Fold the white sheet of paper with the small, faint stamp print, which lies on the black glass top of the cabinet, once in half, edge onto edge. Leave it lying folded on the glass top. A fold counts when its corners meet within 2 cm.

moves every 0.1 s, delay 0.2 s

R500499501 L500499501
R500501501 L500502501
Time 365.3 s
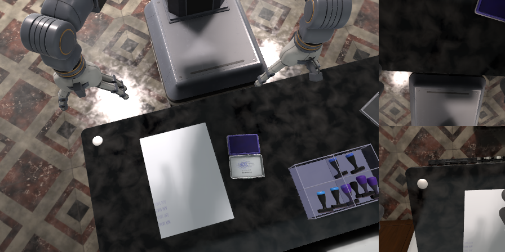C571 R441666324501600500596499527126t500425646i512574647m488574647e448606349 L562673346500600499404500473126t500575645i512426647m488426647e561612372

R500508501e500509500 L500508501e500509500
R500517500e500518500 L500517500e500518500
R500524500e500525500 L500524500e500525500
R500526500e500527500 L500526500e500527500
R501525501e500526501 L500525501e500526501
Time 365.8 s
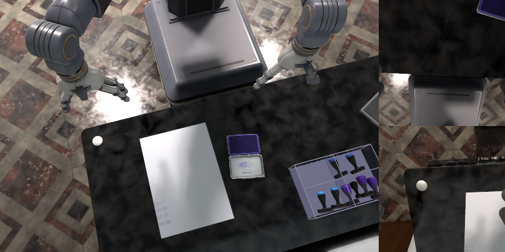C571 R441671324501600500596499527126t500425646i512574647m488574647e448610349 L562678346500600500404500473126t500575645i512426647m488426647e561616372

R501519501e500521500 L501520501e500522501
R500510501e500513500 L501511501e500513500
hold
R500499500
hold
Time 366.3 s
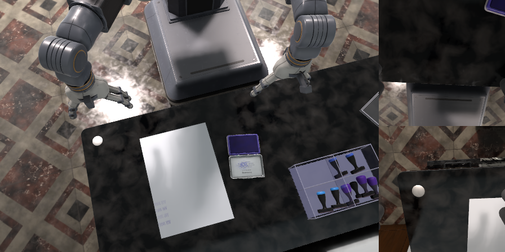C571 R441681325501600500596499527126t500425646i512574647m488574647e448621349 L562688346500600499404500473126t500575645i512426647m488426647e561627372

hold
hold
R505505503499506495500t500505500i500495500m500495500 L490500489497501504500
R511512505498512490500t500512500i500488500m500488500 L479501477494501509500
R516517506497519484500t500511500i500489500m500489500 L468501464492501515500
R520517506497523481500t500509499i500490499m500490499 L463500458490501518500
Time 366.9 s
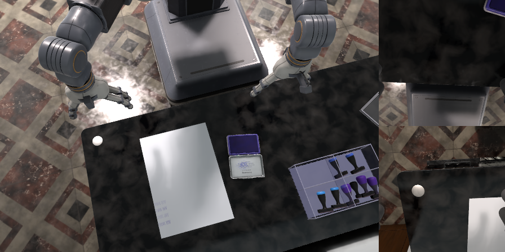C571 R442682325505600499597495522124t500428646i512570647m488570647e446623350 L559688343497600497404496473126t500575645i512426647m488426647e561628369

R520514506497526479500t500507499i500490499m500490499 L460498453489500520500
R520510505498526479500t500506500i500490500m500490500 L459496452489499520500
R518506504499526479500t500506500i500495500m500495500 L460493451489498521500
R518505503500525479500t500505500i500499500m500499500 L461491451488497521500
R517508505502525479500t500503501i500494500m500494500 L462490451488496522500
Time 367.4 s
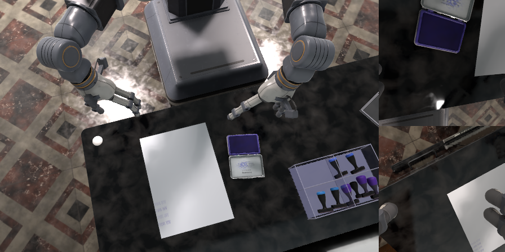C571 R453689327535593487592463483093t500443646i512553647m488553647e440632359 L540688320467593481410463477126t500575645i512426647m488426647e560631356

R517511508504524478500t500499500i500498500m500498500 L463491450489494522500
R517516511506523477500t500501500i500498500m500498500 L466495447491492523500
R517520513508522478500t500511500i500493500m500493500 L469500446492490524500
R516523515510521479500t500503500i500501500m500501500 L474509448494487524500
R515522516510518481500 L480516453496486523500
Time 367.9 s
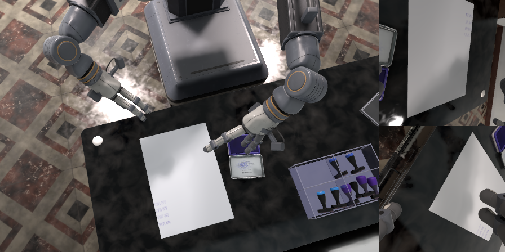C571 R462695330559576473557438447086t500446646i512549647m488549647e437645370 L521684294439570462432430479126t500575645i512426647m488426647e558641341

R513519515509514484500 L487520464498488518500
R510514512507510488500 L493519475499490513500
R505508507504506494500 L498512487500494507500
R502502503502502498500
L501499500
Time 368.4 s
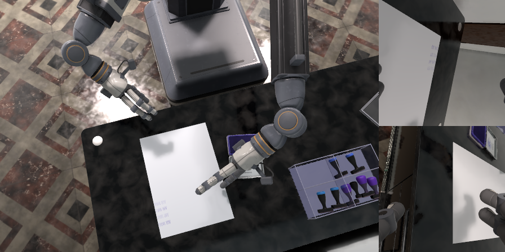C571 R468704336570564468524436427084t500449646i512550647m488550647e437656377 L513691276430549448460413472126t500575645i512426647m488426647e557656333

hold
hold
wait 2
R501498501 L500497501
hold
hold
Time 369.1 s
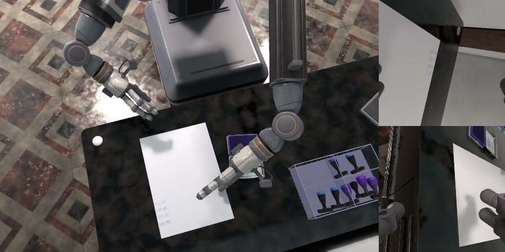C571 R468705337571563468522437425084t500449646i512550647m488550647e437657377 L513692274430547446463412471126t500575645i512426647m488426647e557658332

hold
R502506497t500503500i500496500m500496500 L500503500
R505514493t500504500i500495500m500495500 L501508500
R506523491i500495500m500495500 L501514499
R505528493t500503500i500496500m500496500 L501517499
R503526496i500497500m500497500 L500515500
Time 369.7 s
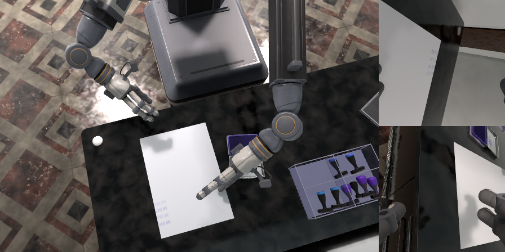C571 R470708335571563468522437425078t500452646i512547647m488547647e438661375 L513694274430547446463412471126t500575645i512426647m488426647e557661332

R502519499t500502500 L500510501
R501509500t500503500 L500505501
Ri500497500m500497500 Li500497499
Ri500499500m500499500 Li500495498m500495498
Li500493498m500494498
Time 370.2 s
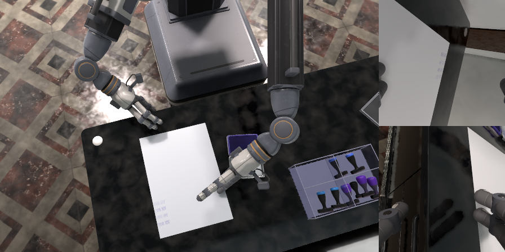C571 R471718334571563467521437425072t500455646i512543647m488543647e438668374 L514699274430547446463412471126t500575645i512430648m488430648e557664332

Ri500501500m500501500 Li500492497m500493497
Li500491497m500492497
L500501501i500491496m500491497
L497500505499500502500i500490496m500491497
L493500514498500503500i500489495m500490496
L488501524497500504500
L483501533497500505500i500490496m500491496
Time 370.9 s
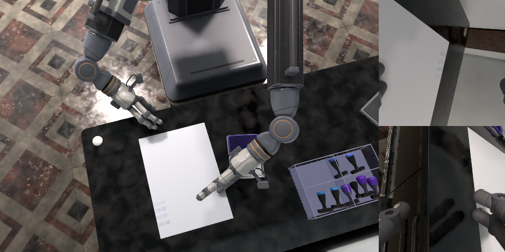C571 R471718334571563467522437425069t500456646i512543647m488543647e438668374 L513699275430546446463411472126t500575646i512428648m488428648e557664332

L480501538496500505500i500491496m500491496
L479501540496500506500i500491496m500491496
L480502538496500506500
L481502536497500506500i500491496
L484501531498500505500m500491496
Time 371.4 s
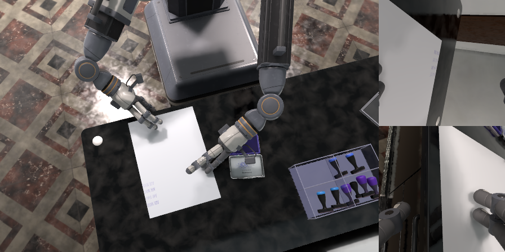C571 R471718334571563467522437425069t500456646i512543647m488543647e438668374 L505698291427537443470407478126t500575645i512426647m488426647e552667348

L487501525498500504500
L491501517
Lm500492496
hold
L499502501m500492496
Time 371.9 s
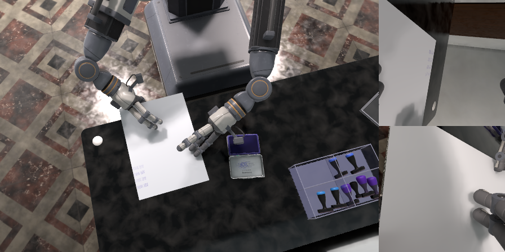C571 R471718334571563467522437425069t500456646i512543647m488543647e438668374 L498698303426531441475405481126t500575645i512426646m488426647e547670363

hold
hold
R501491500499500500500
R501482501
R501473500 Li500492496
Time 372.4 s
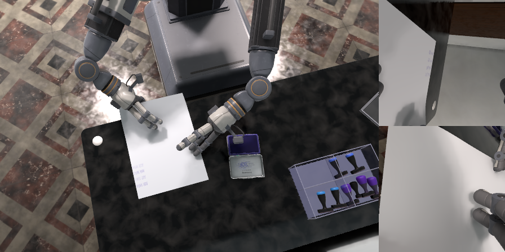C571 R471718334571563467522437425069t500456646i512543647m488543647e438668374 L498698303425531441475405481126t500575645i512426646m488426646e547670362

R500471499
R501469495
R503469492501500500500 Lm500493497
R505469486
R506470481501501501500 Li500493497
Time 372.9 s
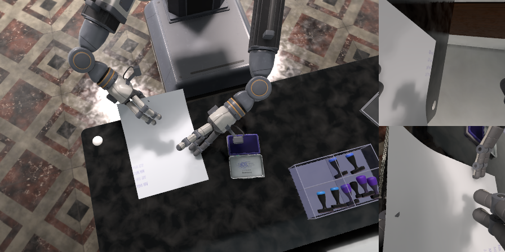C571 R471705333570563467522437426069t500456646i512543647m488543647e439659374 L498698303425531441475405481126t500575645i512426646m488425646e547670362

R507474473502501501500
R509478468502501502500
R510485462502501502500
R511492459502501502500
R511500457503501502500 Lm500494497
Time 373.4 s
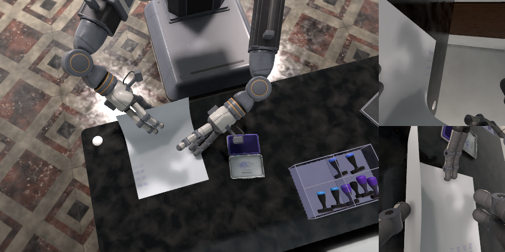C571 R476692319568566469523440423069t500456646i512543647m488543647e443646361 L498698303425531441475405481126t500575645i512426646m488426646e547670362

R512506458503501502500
R512510459503501502500
R512513460503501502500
R510514462502501502500 Li500493498
R509513465502502502500 Lm500494498
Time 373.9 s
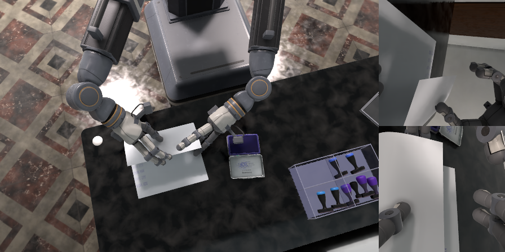C571 R482695298566570472524446419069t500456646i512543647m488543647e448648339 L498698303425531441475405481126t500575645i512426646m488426646e547670362

R509514469
R508515473502501502500
R506518480
R504518486 Li500492496
R502513493
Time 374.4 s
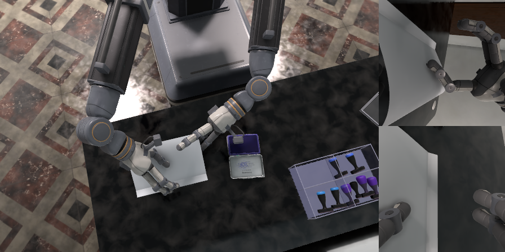C571 R486702283563573474524449417069t500456646i512543647m488543647e451652325 L498698303425531441475405481126t500575645i512426648m488426647e547670363

hold
Li500492495
hold
hold
R499505502
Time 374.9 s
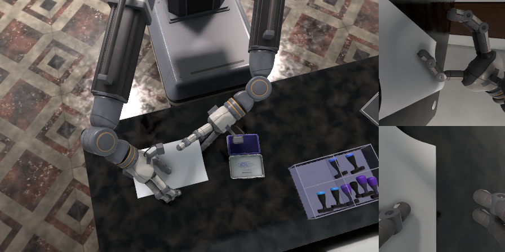C571 R486707281563573474524449417069t500456646i512543647m488543647e452656321 L498698303425531441475405481126t500575645i512426646m488426647e547670362

R499510503 L500500501
R500509502501500500500 L500495501i500493497
L501490501500500501500
Rt500496500 L506492503i500496499
Rt500495500 L514495505i500503502m500503501
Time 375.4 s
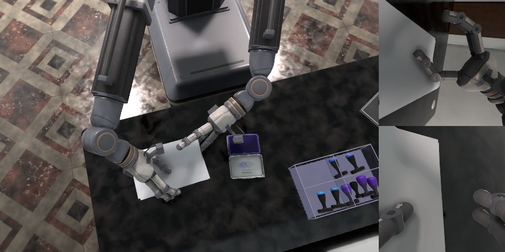C571 R486709282563574475524451416066t500459645i512543647m488543647e452658321 L498696303425531441476405481126t500575645i512420643m488421645e547669363

L525496509i500506503m500505502
R500502500t500494501 L531492512i500506503m500505502
Rt500493501 L528482514
L518472513
Rt500492501 L500466510
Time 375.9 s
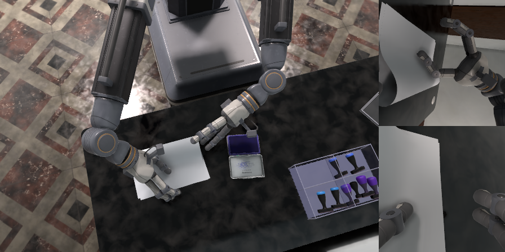C571 R486709282563574475524451416066t500459645i512543647m488543647e452658321 L508694307425531441476405481126t500575645i512425646m488425646e554667366

L484467508
Rt500491500 L469478503
L461491500
Rt500490500 L464502497
L474505498
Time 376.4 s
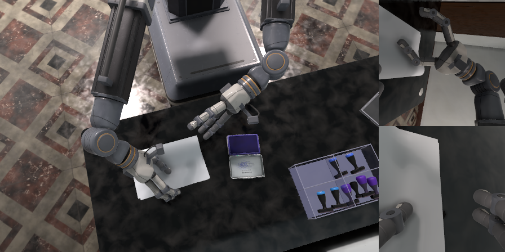C571 R486709282563574475524451416067t500459645i512543647m488543647e452658321 L503680311425531441476405481126t500575645i512426647m488426646e553655371

Rt500489500 L487504499
L495502500
Rt500488500
hold
hold
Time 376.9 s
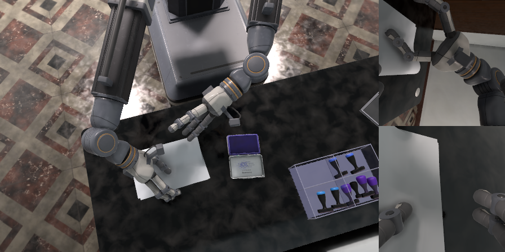C571 R486709281563574475524451416067t500458645i512543647m488543647e452658321 L494682310425530441476405481126t500575645i512426647m488426646e544657370

Rt500487501 L500509500
L500519499
L499527502
Rt500487500 L498528505
L498528506
Rt500486499 L499525504
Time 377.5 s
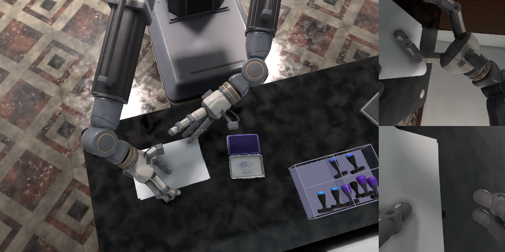C571 R486709281563574475524451416068t500457646i512543647m488543647e452658321 L493690310425530441476405481126t500575645i512426647m488426646e543665370

L500516502
hold
R500504501
Rt500486500 Li500496498m500496498
Li500495498m500495498
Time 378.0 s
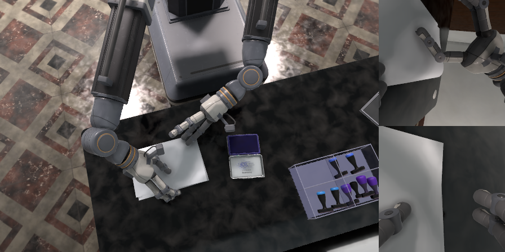C571 R486709281563573475524451416069t500457645i512543647m488543647e452658321 L493698311425530441476405481126t500575645i512430648m488429648e543670371

R500501501 Li500494497
R500491502499499500500 Li500493497m500494498
R500481505498498500500 Lm500493498
R497474516499498498500t500495499 Li500492497
R494476526500498497500t500508500 Li500492497m500492497
R493485532501498497500t500511500 Li500492497
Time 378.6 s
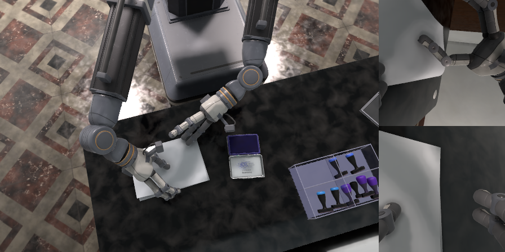C571 R486705282563573475525450417081t500444645i512543647m488543647e452655322 L493698311425531441476405481126t500575646i512429647m488429648e543670371

R495497531500498497500t500509500 Li500491497m500491496
R498510525
R499520519501499498500t500502500 Li500491496m500491496
R499524512 Li500490496m500491496
R495522506 Li500490495m500490495
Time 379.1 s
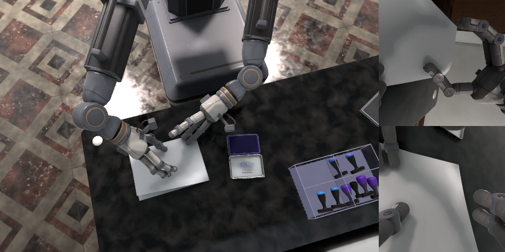C571 R484702296567570477525449418070t500455645i512543647m488543647e448653334 L493698311425530441476405481126t500575646i512428648m488428648e543670371

R488512500499500501500
R480504496499501503500 Li500489495m500490495
R473500494499502505500
R468500492499503505500t500496500 Lm500490495
R466500492498504505500t500495501 Li500489495
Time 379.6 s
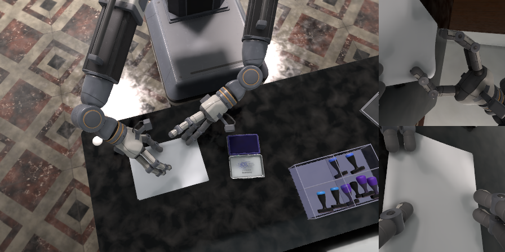C571 R476709297565572476525450417066t500459645i512543647m488543647e443659335 L493698311425530441476405481126t500575646i512428647m488427647e543670370

R467500492498503506500t500495501 Lm500489496
R470500493498503506500t500494501 Li500488495
R475500494498502505500
R482500496t500493500 L501503500
R488500497499501502500t500493500 Li500488494
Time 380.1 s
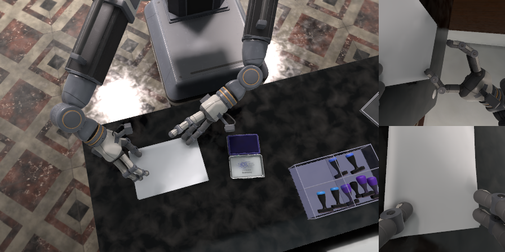C571 R463709294559576472525450417067t500459646i512543647m488543647e436657334 L493698311425530441476405481126t500575645i512427647m488427647e543670371

Rt500493500 Lm500489495
R498501499t500493500
hold
Li500487494m500488494
hold
R500492500t500493500 L500494500i500487493
R500480500 L500482500
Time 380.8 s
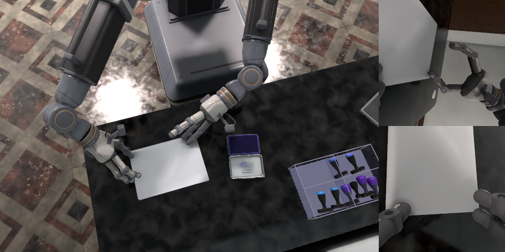C571 R458709293557577470525450417069t500457645i512543647m488543647e432656334 L493698311425530441476405481126t500575645i512427647m488427647e543670370

R499465500t500498500 L502467501
R497456500t500504500 L504455501i500501501m500501501
R489453498t500505500 L511453504i500509505m500508504
R480455495 L520455506i500510505m500509504
R475463493 L526463508m500507503
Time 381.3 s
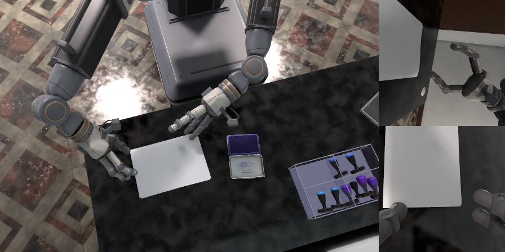C571 R457693292557577470525450417072t500454646i512543647m488543647e431643334 L495683312425531441476405481126t500575645i512419643m488419644e544657372

R475473493 L526472508
R483484496 L518484506
R492492499
hold
L500499500
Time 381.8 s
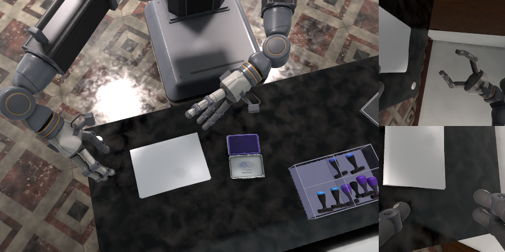C571 R447681289557577470525449417070t500455646i512543647m488543647e423633331 L504671315425531441476405481126t500575646i512425646m488426647e552647376

hold
hold
hold
hold
hold
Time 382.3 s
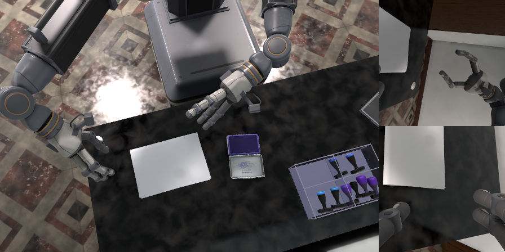C571 R447681289557577470525449417070t500455646i512543647m488543647e423633331 L504671315425531441476405481126t500575646i512425646m488426647e552647376

hold
hold
hold
hold
hold
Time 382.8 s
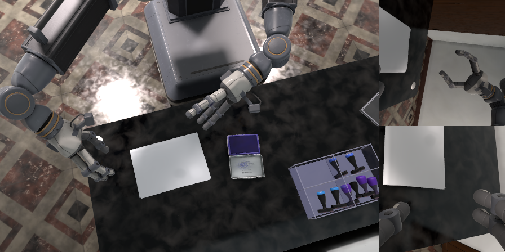C571 R447681289557577470525449417070t500455646i512543647m488543647e423633331 L504671315425530441476405481126t500575646i512425646m488426647e552647376

done
